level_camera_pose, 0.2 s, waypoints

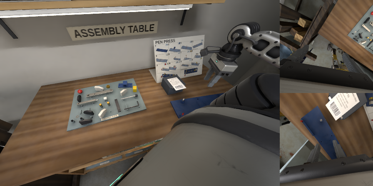R 346 308 358, 0 100 0, 14 0 99, 42. L -530 96 9, 0 100 0, 79 0 62, 110. Base. Head -38 48. Camera 1347, 0 74 67, 100 0 0
R586577340500600500514500599042 L368524252500600500579500562110 B500500500 E500500

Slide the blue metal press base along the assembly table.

R598581341500600500536500593042 B499500500 E502500
